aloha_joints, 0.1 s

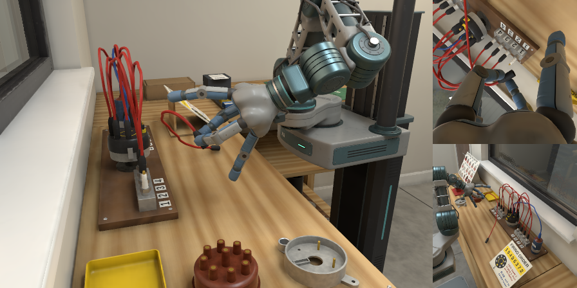R joints -31 -46 29 103 79 34 -47, 544 299 1034, 73 -44 -52, 45 89 -11, 9, tips 0 -13 157, 109 0 150, 0 15 157, -98 0 156. Torso joints 573. Base. Camera 755 963 1283, -32 -88 -36, -94 34 -2
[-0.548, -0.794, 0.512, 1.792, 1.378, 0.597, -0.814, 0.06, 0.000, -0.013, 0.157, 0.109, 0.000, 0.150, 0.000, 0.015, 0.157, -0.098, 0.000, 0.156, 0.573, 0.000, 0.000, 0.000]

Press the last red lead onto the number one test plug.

[-0.510, -0.739, 0.545, 1.766, 1.317, 0.528, -0.824, 0.00, 0.000, -0.001, 0.149, 0.109, 0.000, 0.151, 0.000, -0.006, 0.145, -0.097, 0.000, 0.156, 0.573, 0.000, 0.000, 0.000]
